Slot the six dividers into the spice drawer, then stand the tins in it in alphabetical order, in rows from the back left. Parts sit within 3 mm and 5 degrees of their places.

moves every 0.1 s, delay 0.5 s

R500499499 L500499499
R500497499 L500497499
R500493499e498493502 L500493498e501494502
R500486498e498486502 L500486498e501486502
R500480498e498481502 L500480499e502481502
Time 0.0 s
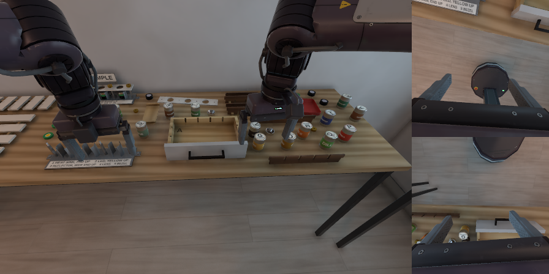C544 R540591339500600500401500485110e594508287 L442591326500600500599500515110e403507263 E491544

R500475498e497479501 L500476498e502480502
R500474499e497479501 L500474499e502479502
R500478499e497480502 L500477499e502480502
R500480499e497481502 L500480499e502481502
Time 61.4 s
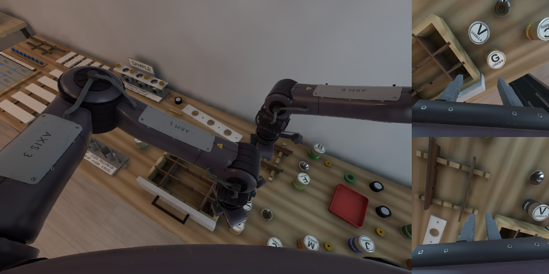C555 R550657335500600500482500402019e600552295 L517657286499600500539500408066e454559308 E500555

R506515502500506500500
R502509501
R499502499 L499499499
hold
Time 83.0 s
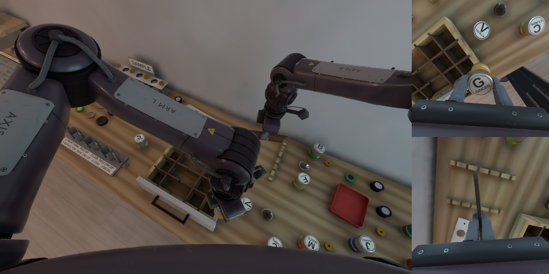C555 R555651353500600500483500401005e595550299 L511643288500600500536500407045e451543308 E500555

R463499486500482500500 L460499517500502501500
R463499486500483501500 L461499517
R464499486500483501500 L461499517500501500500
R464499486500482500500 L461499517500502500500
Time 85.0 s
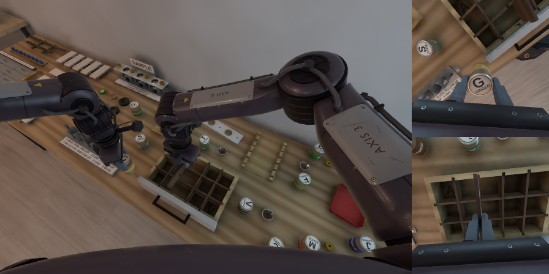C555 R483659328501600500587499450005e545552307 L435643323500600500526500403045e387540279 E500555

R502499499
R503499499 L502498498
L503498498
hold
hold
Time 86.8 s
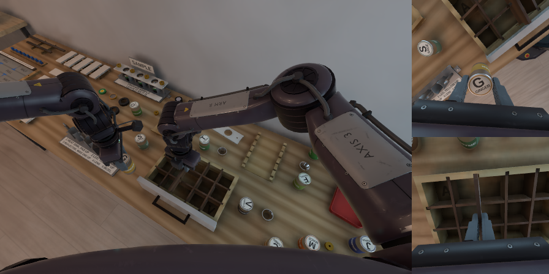C555 R483666328501600501587500450005e543557307 L435643323500600500526500403045e387540279 E500555

R501501499
R501502499
R501504499
R501504499
R500502498
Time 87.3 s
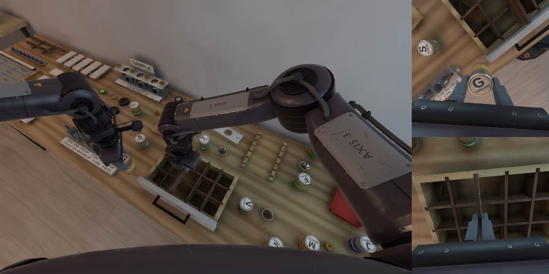C555 R484666328501600501587500450005e543558307 L435643323500600500526500403045e387540279 E500555

R500500497
R502500498
R504500499
R505500500
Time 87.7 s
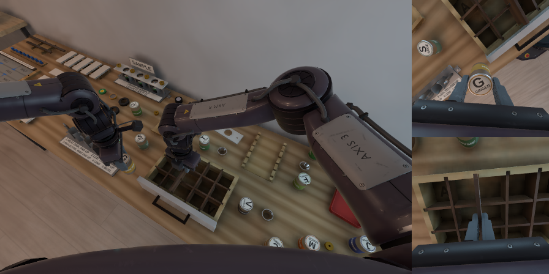C555 R484668328501600501587500450005e543558306 L435643323500600500526500403045e387540279 E500555

R503501499
R501503497
R500504497
R500504498
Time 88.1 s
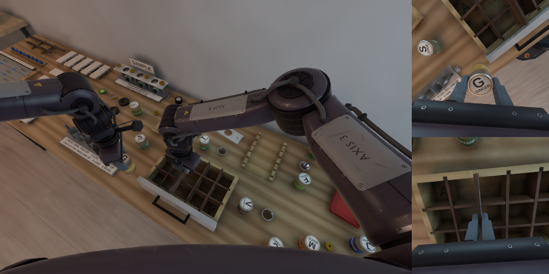C555 R484669327501600501587500450005e543559306 L435643323500600500526500403045e387540279 E500555

R501504499
R501505499
R501505499
R501505499
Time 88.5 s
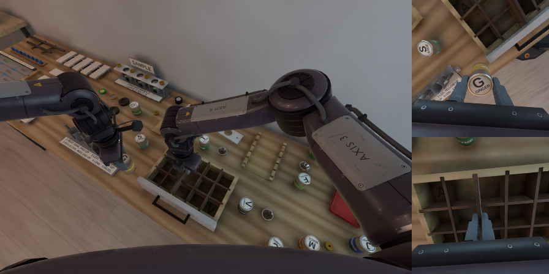C555 R484670327501600501587500450005e543560306 L435643323500600500526500403045e387540279 E500555

R501504499
R500502500
R499502501
R500502502
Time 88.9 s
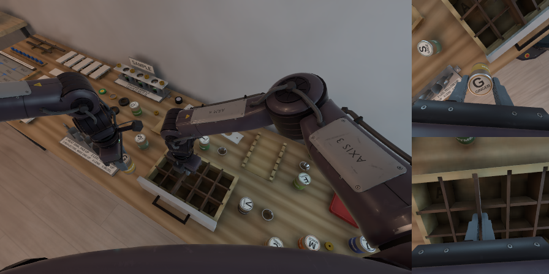C555 R484673327501600501587500450005e543561306 L435643323500600500526500403045e387540279 E500555

R501501502
R499499499
R499498498
R500498496
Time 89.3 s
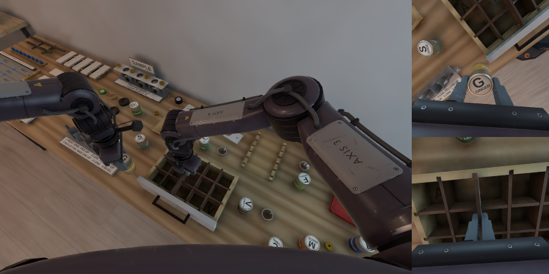C555 R484674327501600500587500450005e542562306 L435643323500600500526500403045e387540279 E500555

R501499496
R503500498
R504500499
R502499499
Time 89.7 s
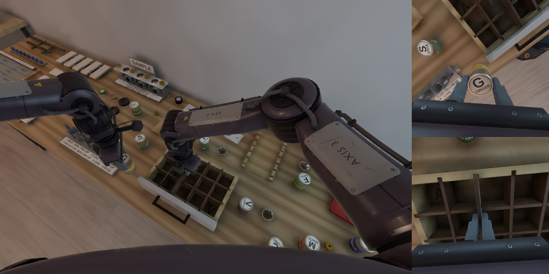C555 R484674328501600500587499450005e541563305 L435643323500600500526500403045e387540279 E500555

R501500499
R501502499
R501504499
R501505499
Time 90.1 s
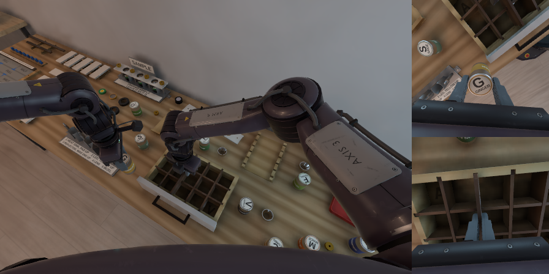C555 R484674327501600501587500450005e542563305 L435643323500600500526500403045e387540278 E500555

R500505499
R500504499
R501504499
R501505499
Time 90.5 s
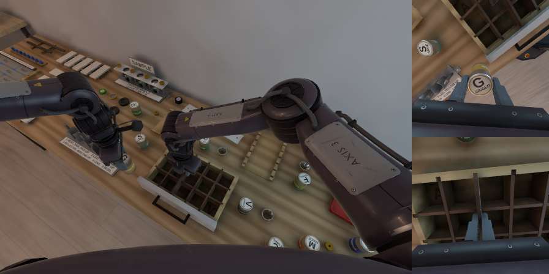C555 R484675328501600501587500450005e541563305 L435643323500600500526500403045e387540279 E500555

R501505499
R502503499
hold
hold
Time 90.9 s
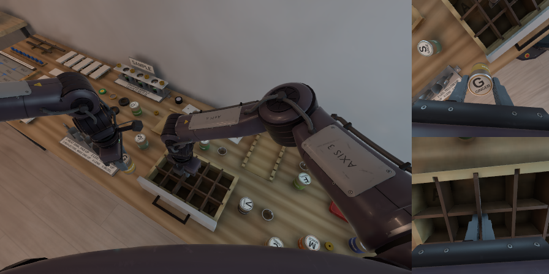C555 R484678328501600501587500450005e540565305 L435643323500600500526500403045e387540279 E500555

R501499499
hold
hold
hold
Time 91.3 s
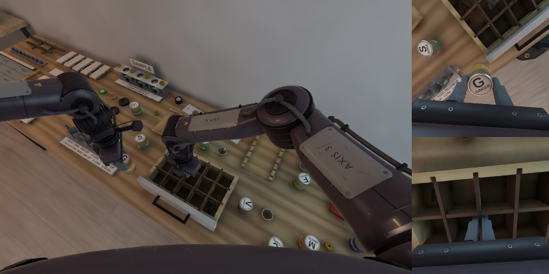C555 R483679328500600501587500450005e540566305 L435643324500600500526500403045e387540279 E500555

R501499499500500500511
hold
hold
hold
hold
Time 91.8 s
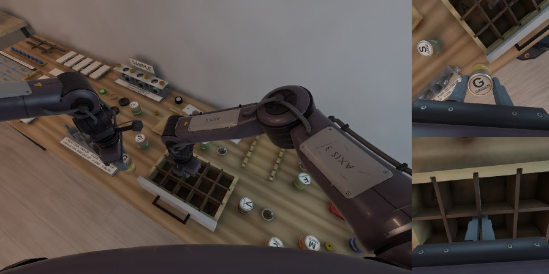C555 R483679328501600500587500450005e540566304 L435643323500600500526500403045e387540279 E500555

hold
hold
hold
hold
hold
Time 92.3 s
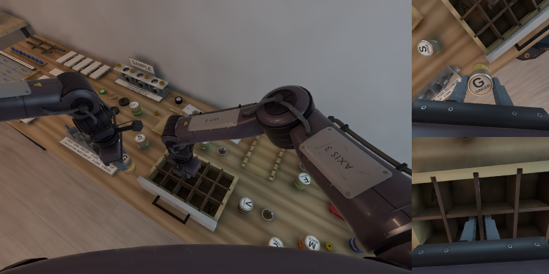C555 R483679328501600500587500450016e540566304 L435643323500600500526500403045e387540279 E500555

R502500499
hold
hold
hold
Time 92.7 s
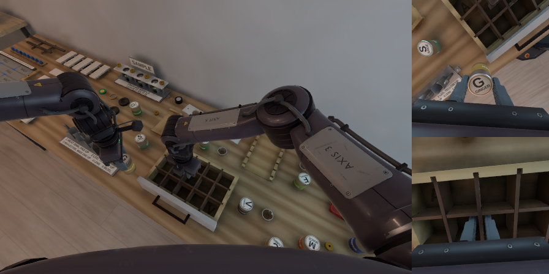C555 R483679328501600500587500450016e540566304 L435643323500600500526500403045e387540279 E500555

R502488499 L505499501
R502476498 L509499503
R501464499 L513499504
R505456498500500500540 L515499505
R519460497500498500540 L518499506
R535472496500495500540 L521498508
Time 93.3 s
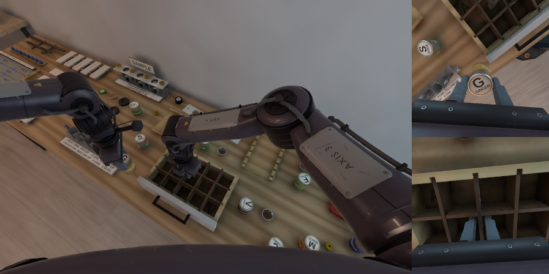C555 R484679328501600500587500450016e540566304 L435643323500600500526500403045e387540279 E500555

R545484496500494500540e540481504 L523498509
R550492496499493500530e542484501 L523499509
R552497495499493500500e543490497 L523500509
R551499495500493500500e543492494 L522501510
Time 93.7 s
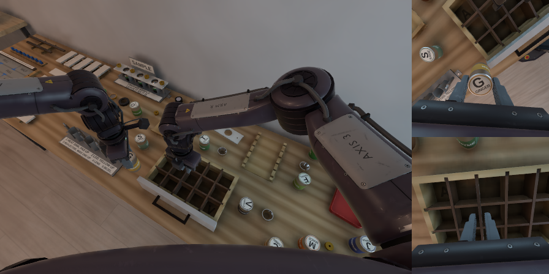C555 R484667328501600501587500450016e545557307 L439643325500600500526500403045e391540283 E500555

R551500495500493500500e541492491 L520502508
R551499496500493500500e539490489 L519503507e518502513
R551499495500493500500e542497485 L516505506501500500500e517502512
R551500495500493500500e545503481 L513506505
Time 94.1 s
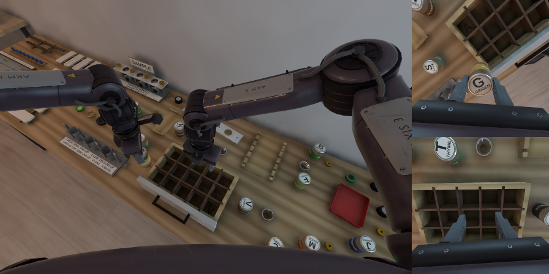C555 R502656326500600501591500458063e563548309 L449643330500600499526499403045e397540290 E500555

R552501495499494500500e543507478 L510508503
R551499496499494500500e539505476 L507508502
R551499495500493499500e539505472 L503508500
R550499495500493499500e536507470 L501506499
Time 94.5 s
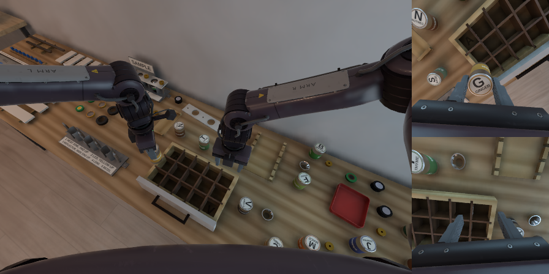C555 R525656325500600501595500468066e583543304 L458644334500600499526499403045e405541295 E500555

R550499496500493500500e533507468 L500503499
R550500496500493500500e529508468
R550501495500493500500e523505470 L499499499
R549503495500493500500e519504472
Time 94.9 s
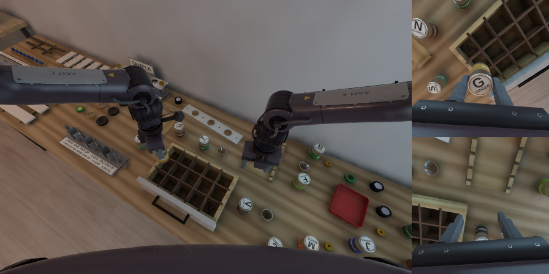C555 R547656323500600500598500478066e602545294 L462648336500600500526500403045e409543299 E500555

R543506496500494499500e514507477 Le502502501
R536509497500495499500
R524512498
R512514499500498500500
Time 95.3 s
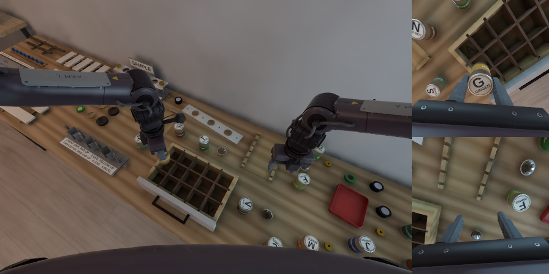C555 R570657321500600500599500489066e618549279 L463650337500600500526500403045e410544299 E500555

R504508499
R500502499
hold
hold
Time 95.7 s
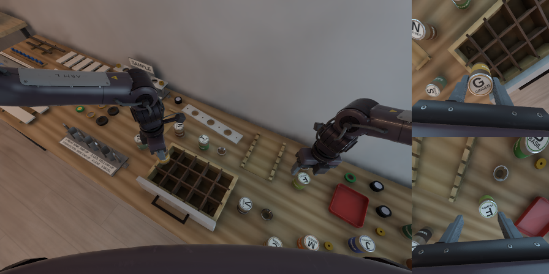C555 R590659320500600500600500498066e625551267 L462650337500600500526500403045e409544299 E500555

hold
hold
R498498499
R497498499 L498499499
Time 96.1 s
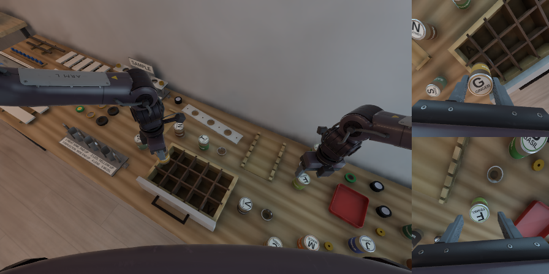C555 R593663320500600500600500500066e625552267 L462650337500600500526500403045e409544299 E500555

R497499499
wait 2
R499506498 L499507499
R499514497 L499517499
R500516498 L499530499
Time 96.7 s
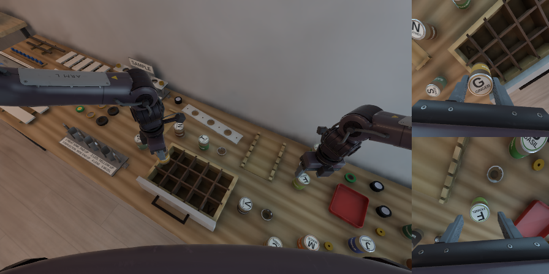C555 R593663320500600500600500500066e625552267 L462650337500600500526500403045e409544299 E500555

R499514499 L499538499
R499512499 L499535499500500500500
R499508499 L499525499e510514504
R499504498 L500515498e508507503
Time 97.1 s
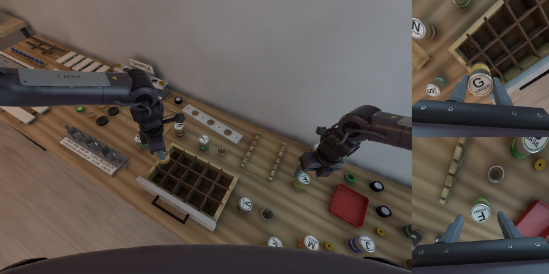C555 R593664320500600500600500500066e625552268 L462651337500600500526500403045e410545300 E500555

R500502498 L499507498
L499502499
R499499499
L499500499
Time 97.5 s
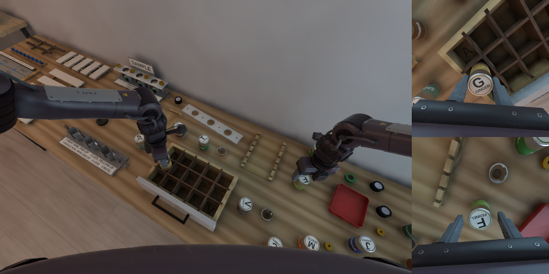C555 R593671319500600499600500500066e623555270 L462666337499600500526500403045e413553301 E500555

R499499500501500500471 L499500499500500500510
hold
hold
hold
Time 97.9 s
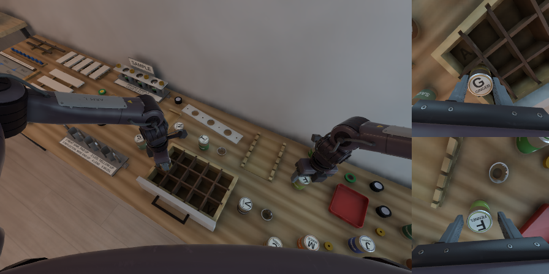C555 R593673319500600500600500500066e623555271 L462671337499600500526500403045e414556302 E500555

hold
hold
hold
hold
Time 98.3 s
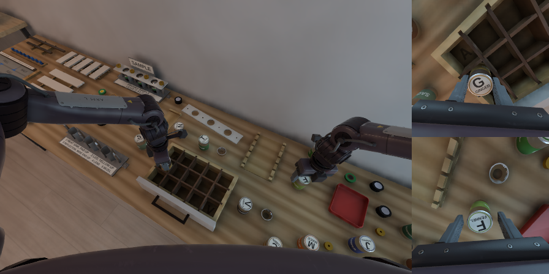C555 R593673320500600500600500500062e623555270 L462671337499600500526500403045e415556302 E500555

R499486499500500500490 L499494499
R499473499 L499488499
R499460498 L499483499
R498452498 L500480497500500500511
R491451499499499499500 L501478494500498500500
R482457499499498499500e498486503 L503478490500495500500
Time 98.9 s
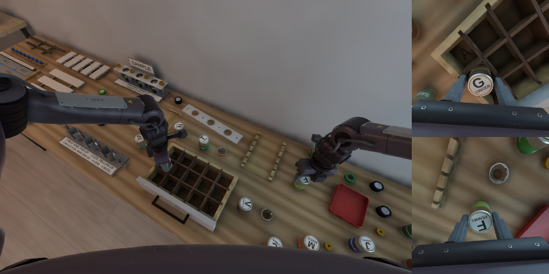C555 R593673319500600500600500500045e623555270 L462671337499600500526500403055e415556302 E500555

R467471500500497500500e492487516 L505483486500492500500
R454484500500495500500 L506490483500491500500
R448493500500495500500 L507495481500490499500
R447497500500495500500 L507498480500490499500
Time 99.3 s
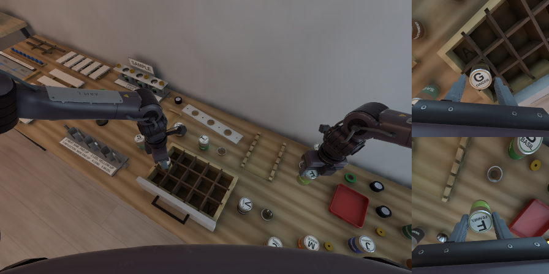C555 R593657319500600501600500500045e627551264 L462664336499600500526500403055e412552301 E500555

R447498499500494500500 L507499481500491500500
R447499498500494500500e471499536 L508499482500491500500
R447499499500495500500e466498536 L507499483500491500500e503501500
R448499500500495500500e464499534 L505499484500493500500
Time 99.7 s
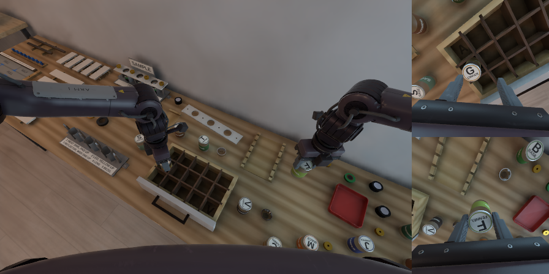C555 R579644320500600500600500505044e624546269 L465657331499600500536500407066e410550300 E500555

R447501500500495501500 L505499488500494500500
R449503499500495501500 L504500489500495500500
R454506499500495500500 L503500491500496500500
R462509500501496500500 L502500493500497500500
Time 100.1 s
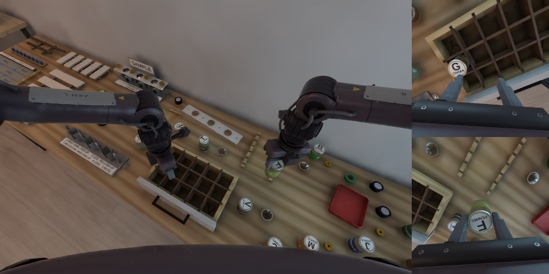C555 R559644320500600500599500513044e614546284 L468657324500600500548500412066e409551299 E500555

R474513499501497500500 L502499495
R486514499
R495508499
R500502499
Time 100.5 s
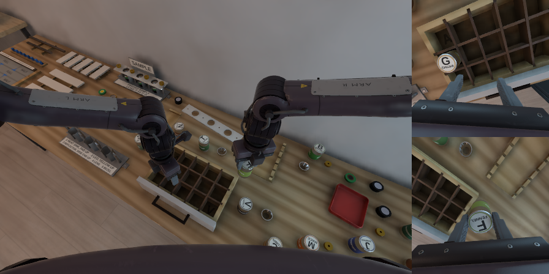C555 R533644320500600500598500521044e597547298 L471656318500600500558500419066e409551299 E500555

R501499499500500501500
L500500499
hold
hold
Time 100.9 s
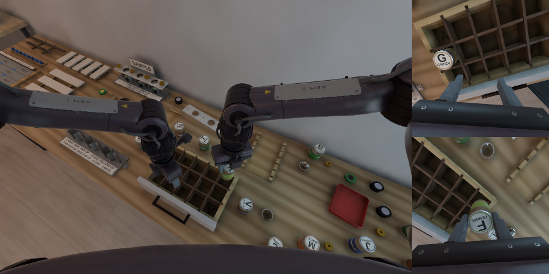C555 R521650320501600500597499526044e586551304 L472656316500600500560500420066e410551299 E500555

R501500499
R502500499
hold
hold
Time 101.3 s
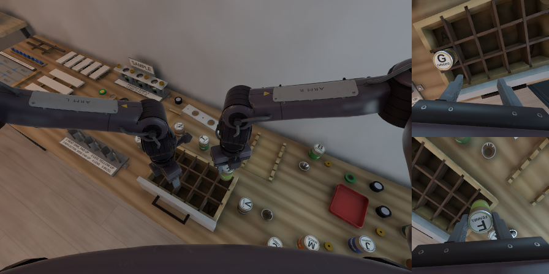C555 R520650320500600500597500526044e585551304 L472656316500600500560500420066e409551299 E500555

hold
R500507498
R501516498
R501529498
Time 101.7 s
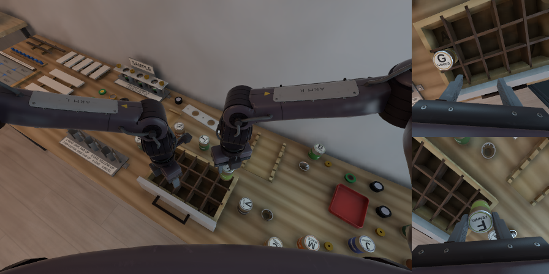C555 R521651320500600500597500526044e586551303 L472657316500600500560500420066e410552299 E500555

R500538499e491518502
R500535499
R500525499
R501515498
R500507498500500500510
